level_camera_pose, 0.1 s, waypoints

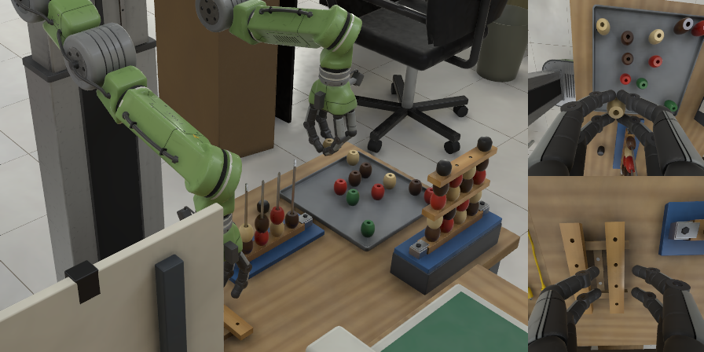R -59 969 1052, 0 100 0, 73 0 68, 46, tips 18 -31 146, 18 31 147, -18 31 147, -18 -31 147. L 156 896 1424, 1 100 0, 72 -1 -69, 0, tips 19 8 146, 18 -8 145, -18 -8 145, -18 8 145. Base. Camera 1019, 1 57 82, 100 -3 0
R485742513500600500573500568046t500500500i500500500m500500500r500500500 L539724606501600500572499431000t500500500i500500500m500500500r500500500 B500500500

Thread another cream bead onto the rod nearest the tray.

R485742513500600500574500567046i500501501m500501501r500500501 L531713591500600500573500432000t500500499i500501500m500501500r500499500
